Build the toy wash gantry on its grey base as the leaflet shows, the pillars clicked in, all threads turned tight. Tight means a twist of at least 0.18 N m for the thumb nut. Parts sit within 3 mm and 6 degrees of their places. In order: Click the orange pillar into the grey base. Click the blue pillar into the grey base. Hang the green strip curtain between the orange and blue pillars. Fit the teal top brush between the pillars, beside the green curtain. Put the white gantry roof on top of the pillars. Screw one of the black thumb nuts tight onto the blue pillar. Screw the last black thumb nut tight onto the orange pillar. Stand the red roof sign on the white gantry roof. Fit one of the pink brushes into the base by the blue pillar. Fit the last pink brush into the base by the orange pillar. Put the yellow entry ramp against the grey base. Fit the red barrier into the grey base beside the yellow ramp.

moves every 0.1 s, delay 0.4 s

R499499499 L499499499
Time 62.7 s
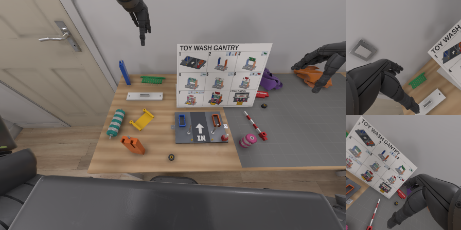C556 R594553319500600500505500600081t513490603i518589604m503590605r489590602l476588586e625524229 L474545364500600500496500400081t513510603i518411604m503410605r489410602l476412586e414505293 E503556

hold
Ri501500500r500491501l500498501
Rm501500500r500464495l502480506
Ri502500500m502500500r502446473l505455497
Rr502455456l506448474
Rl504466460
Rr501496480l502488467
Rl500499487
Ri500499500r500501495l500501495
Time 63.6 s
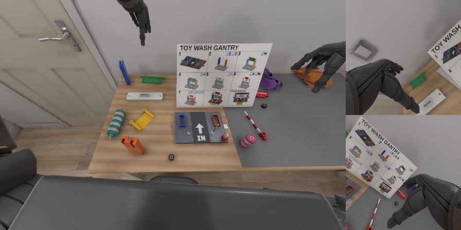C556 R594553319500600499505501600081t513490603i519589604m504590605r489555597l478567591e625524229 L474545364500600500496500400081t513510603i518411604m503410605r489410602l476412586e414505293 E503556

R497500498500499501500t500506501i500491501m500494500 L495502497500501500500
R493501497500496502500t500511501i500486501m500488500 L489504494500502500500
R487503495501492503500t500511501i500486501m500488500 L478508490500506500500
R482505494501489505500t500512500i500488500m500488500 L467512486500511499500
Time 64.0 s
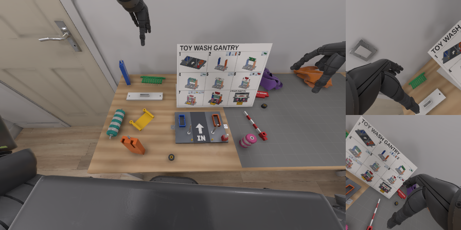C556 R594553319500600500505500600081t513489603i520589604m505590605r492533559l482532552e625524229 L474545364500600500496500400081t513510603i518411604m503410605r489410602l476412586e414505293 E503556

R476507493501485507500t500512500i500496500m500488500 L458515482500518499500
R471508493501482508500t500506500i500496500m500495500 L452518480500523500500
R469509493501480508500t500506500i500497500m500495500 L449519478500527500500e450534471
R468510493502479508500t500506500i500496500 L448520478500528500500e454536468
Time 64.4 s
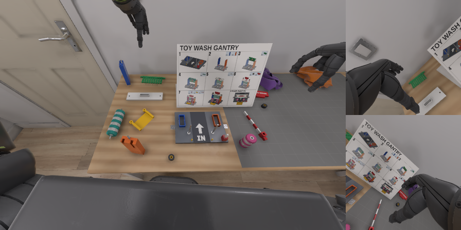C556 R592554319498600500501500600066t513499604i520576606m505580605r492534555l482533550e625525229 L471547363500600500493500400081t513510603i518411604m503410605r489410602l476412586e410506291 E503556

R468510493502479508500t501519497i499491499m500491498r500500498l500500498 L450519478500527500500e461535469
R468509493502478507500t500503500i500498500m500498500r501500500l501500500 L453518480500523500500e468533471
R469508494502478507500t500496500i500502500m500501500r500500501 L460515483500517500500
R469509494502478507500i501504500r500500501l500500501 L469512487499511500500
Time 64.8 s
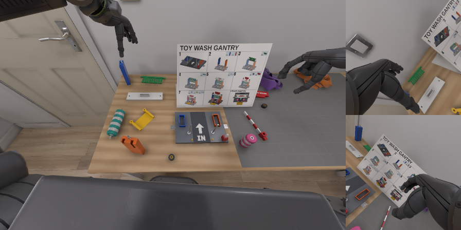C556 R584557317490599500481498598049t513508605i520569606m505570605r492534555l482533550e628534231 L457553357500600500469500405081t513510603i518411604m503410605r489410602l476412586e394516283 E503556

R468509494503478507500e500538527 L481508491499506501500
R467508494503478506500e498540529
R467507494503478505500 L497501497
R467507494503478505500 L499499499500500500500
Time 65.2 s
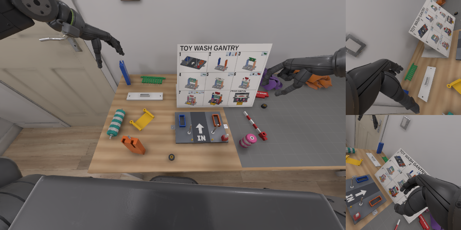C556 R573560315482598498457494590036t513516604i519565605m505566605r492534555l482533549e629542235 L441559350501600501444501417081t513510603i518411604m503410605r489410602l476412586e382528273 E503556

R467507494504478505500e492529528 L499499499
R467507493504478505500e491522526
R467506493504478505500e491516525
R467506493504478505500e491513525
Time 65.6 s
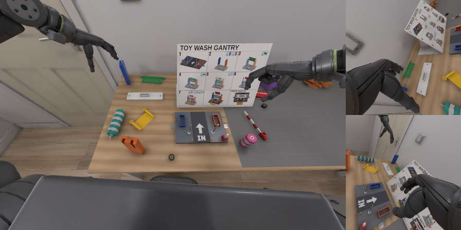C556 R561563313475597495436487576044t513511604i520567605m505568605r492534555l482533550e629554244 L436561348500600500439500421081t513510603i518411604m503410605r489410602l476412586e379530270 E503556

R467506493505478505500e489516526
R467505492505478505500e487515528
R466505491505478505500e486513528
R466505490505478505500e485512528
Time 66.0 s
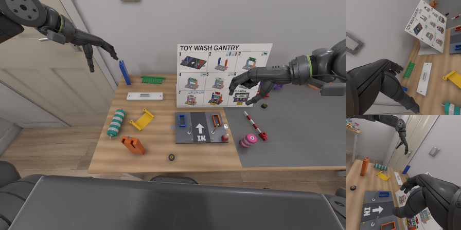C556 R548566310471595492418479553044t513511604i520567605m505568605r492534555l482533550e625564256 L435561348500600500439500421081t513510603i518411604m503410605r489410602l476412586e379531269 E503556

R466506489505479504500e483512528
R467506489506479504500e482510528
R467506489506479504500e481508528
R467506488506478505500e482504527
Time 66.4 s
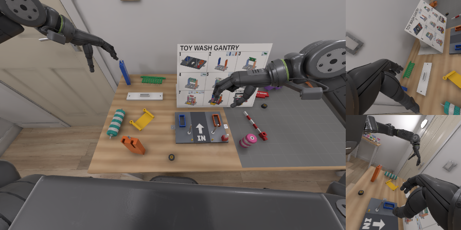C556 R538567308468594490409473531044t513511604i520567605m505568605r492534555l482533550e622568263 L436561348500600500439500421081t513510603i518411604m503410605r489410602l476412586e379531269 E503556

R466506488506479505500e479504528
R466506487507479505500e476507528
R466506487507479504500e475507528
R466506487508479504500e474503528
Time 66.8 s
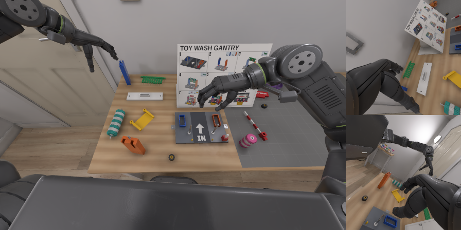C556 R527570304467594487406467506044t513511604i520567605m505568605r492534555l482533550e616571272 L436561347500600500439500421081t513510603i518411604m503410605r489410602l476412586e379531269 E503556

R466506486508479504500e473503527
R466507486508480504500e471503526
R466507486509480504500e471499526
R466506487510480504500e469498525
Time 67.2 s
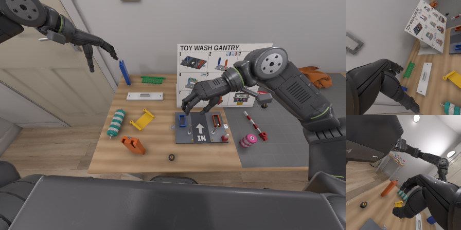C556 R515572300465593486410463479044t513511604i520567605m505568605r492534555l482533550e608573282 L436561347500600500439500421081t513510603i518411604m503410605r489410602l476412586e379531269 E503556

R466505487511480505500e468496524
R467505487511481505500e467492523
R467505488512482504500e467491522
R468505489513482504500e466488521
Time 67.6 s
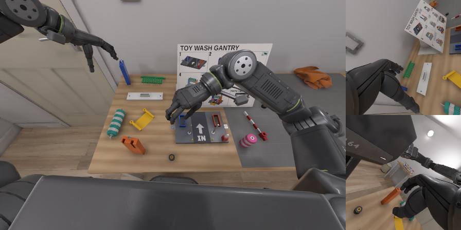C556 R503574296465592486420462454044t513511604i520567605m505568605r492534555l482533550e598573291 L436561347500600500439500421081t513510603i518411604m503410605r489410602l476412586e379531269 E503556

R469504489514482503500e467485520
R470504489514482503500e467485518
R472504489515483503500
R473504489515483503500e466487513
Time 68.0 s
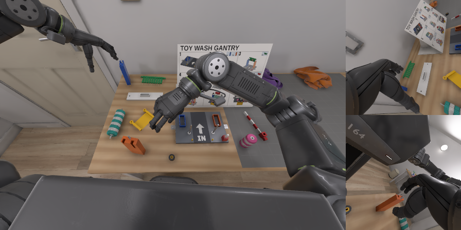C556 R491577292463592489435466432044t513511604i520567605m505568605r492534555l482533550e587571299 L436561347500600500439500421081t513510603i518411604m503410605r489410602l476412586e379531269 E503556

R475505489515483502500e468482512
R476505490515483501500e469476511
R478506491514484501500e471473509
R481506492513485501500e474476507
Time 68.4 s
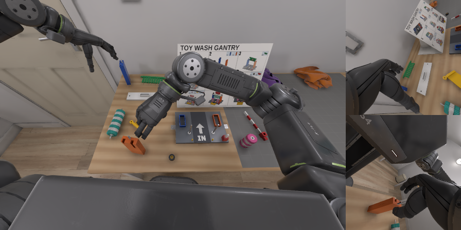C556 R479578288461592497455478413044t513511604i520567605m505568605r492534555l482533550e572565307 L436561347500600500439500421081t513510603i518411604m503410605r489410602l476412586e380530269 E503556

R485508494510489501500
R489513497506494500500
R493512499
hold
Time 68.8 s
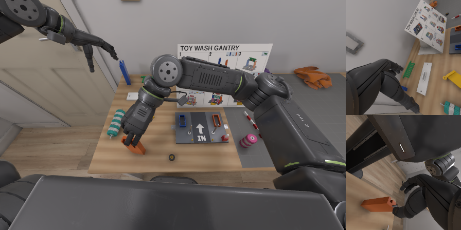C556 R471581285459591505474493404044t513511604i520567605m505568605r492534555l482533550e562558310 L436562347500600500439500421081t513510603i518411604m503410605r489410602l476412586e380531269 E503556

hold
hold
hold
hold
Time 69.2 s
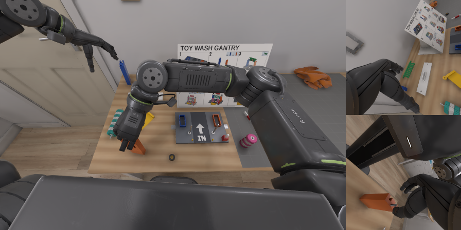C556 R467584285459591508481500402044t513511604i520567605m505568605r492534555l482533550e559556310 L436561347500600500439500421081t513510603i518411604m503410605r489410602l476412586e380531269 E503556

hold
R502499498 L502498498
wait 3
R501500499
R500503500
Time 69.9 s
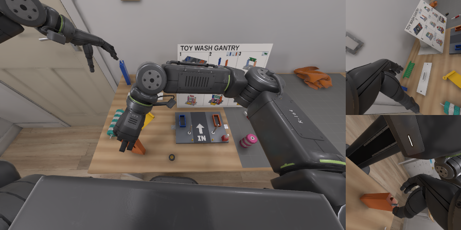C556 R467585284459591508481500402044t513511604i520567605m505568605r492534555l482533550e558557310 L436561347500600500439500421081t513510603i518411604m503410605r489410602l476412586e380531269 E503556

R499507501
R497513502500499500500
R496518503
R494521503
R492522502
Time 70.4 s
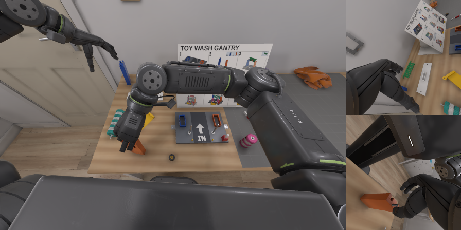C556 R467585285459591508481500402044t513511604i520567605m505568605r492534555l482533550e558557310 L436561347500600500439500421081t513510603i518411604m503410605r489410602l476412586e380531269 E503556

R493518501
R495513500
R498507499
hold
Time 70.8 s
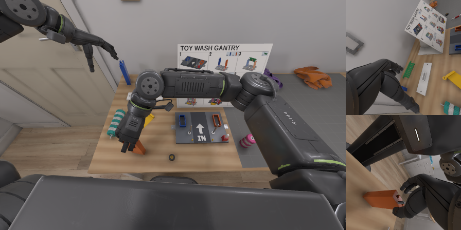C556 R465592286459591507482500402044t513511604i520567605m505568605r492534555l482533550e557560310 L436561347500600500439500421081t513510603i518411604m503410605r489410602l476412586e380530269 E503556

R500500499
Re500496501
hold
hold
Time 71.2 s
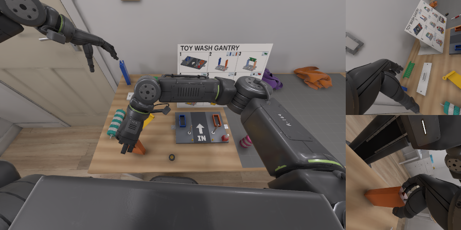C556 R463596286459591507482500402044t513511604i520567605m505568605r492534555l482533550e555563309 L436561347500600500439500421081t513510603i518411604m503410605r489410602l476412586e380530269 E503556

hold
Rt500506500i500495500m500495500
hold
Ri500495500
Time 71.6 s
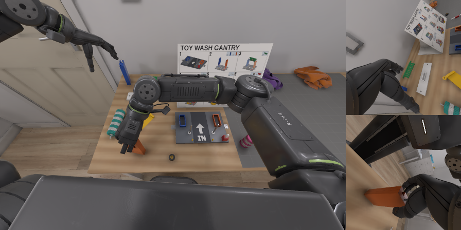C556 R462596286459591508482500402044t513511604i520567605m505568605r492534555l482533550e555562310 L436561347500600500439500421081t513510603i518411604m503410605r489410602l476412586e380530269 E503556

Rt500504500i500495500m500495500
Rt500504500i500495500m500495500
Ri500495500
Rt500504500i500495500m500495500
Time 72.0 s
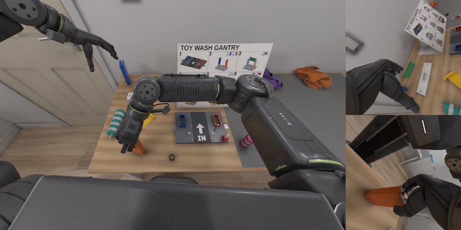C556 R462596286459591508482500402035t513515604i520563605m505564605r492534555l482533550e555562310 L436561347500600500439500421081t513510603i518411604m503410605r489410602l476412586e380530269 E503556

Rt500504500i500495500m500495500
Rt500504500i500495500
Rt500504500i500495500m500495500
Rt500499500i499500500m500495500
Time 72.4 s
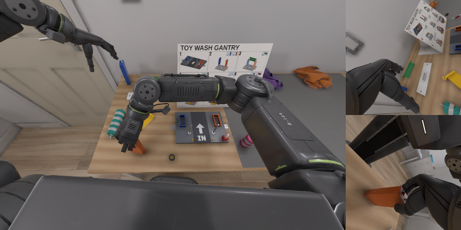C556 R462596286459591508482500402026t513519604i520558605m505559605r492534555l482533550e555562310 L436561347500600500439500421081t513510603i518411604m503410605r489410602l476412586e380530269 E503556

Rt500501500i499499500m500499500
Rt500510498i499496499m500498499r500500499
Rt501519494i499491497m500495497r500500497l500500498
Rt502523492i499489496m500491496l501500498
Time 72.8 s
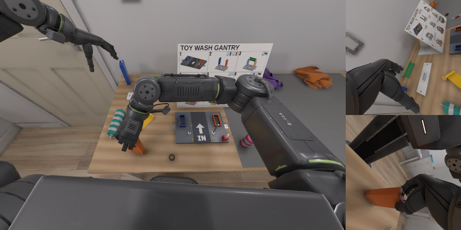C556 R462596286459591508482500402019t513521605i520553606m505553606r492534555l482533550e555562310 L436561347500600500439500421081t513510603i518411604m503410605r489410602l476412586e380530269 E503556

Rt502521493
R501496499i498488496m499489495r500500498l501501498
R501489499r500500498
R501482502500503501500r500500498l500500498
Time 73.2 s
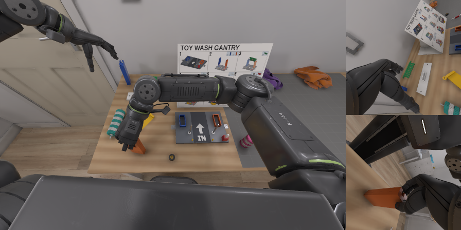C556 R463596286459591508482500402017t513523604i520553605m505554605r492534554l482533549e555562310 L436561347500600500439500421081t513510603i518411604m503410605r489410602l476412586e380530269 E503556

R500479507500508501500
R499481515500514500500t503521493m500491496r500500498l500500498
R499486523500517500500
R498490525500517500500
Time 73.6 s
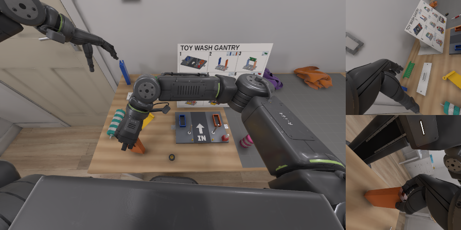C556 R462593286459591508481500402017t513523604i519553605m505553605r492534551l482534546e555561310 L436561347500600500439500421081t513510603i518411604m503410605r489410602l476412586e380530269 E503556

R498492523500513500500r500501498l500501498
R499494517501509500500
hold
hold
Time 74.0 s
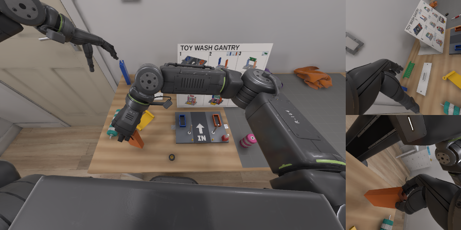C556 R462588292460591514467500406017t513523604i519553605m506553605r492534549l482534545e557558310 L436561347500600500439500421081t513510603i518411604m503410605r489410602l476412586e380530269 E503556

Rr499501499
hold
hold
R501498499e501497500 L501497499
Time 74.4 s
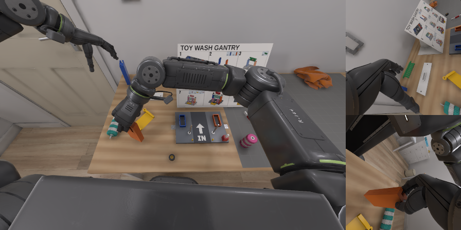C556 R461587298462591518457500410017t513523604i519553605m506553605r492534548l482535543e558556310 L436561347500600500439500421081t513510603i518411604m503410605r489410602l476412586e380530269 E503556

R501492499e500491500 L501492499e500491500
R501484499e500483500 L501484498e500483500
R501475498e499476500 L501475498e501476501
R501468498e499472500 L501468498e501472501
R501466498e499470500 L501466499e502471502
R501470499e499473500 L501470499e501473502
